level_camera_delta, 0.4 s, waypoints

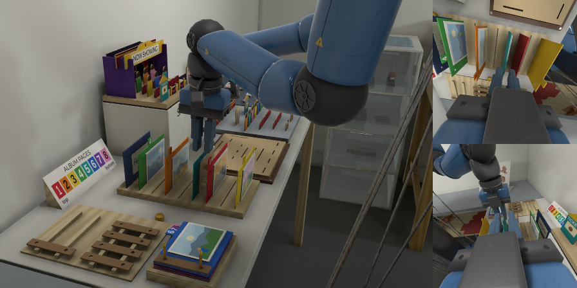R -11 287 952, -31 15 -94, -95 -2 31, 18. L -27 381 826, -5 100 1, 94 5 -33, 16. Base. Camera 509, 0 42 91, 100 0 0

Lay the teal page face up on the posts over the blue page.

R501500499 L498532500500500500500 B500500500
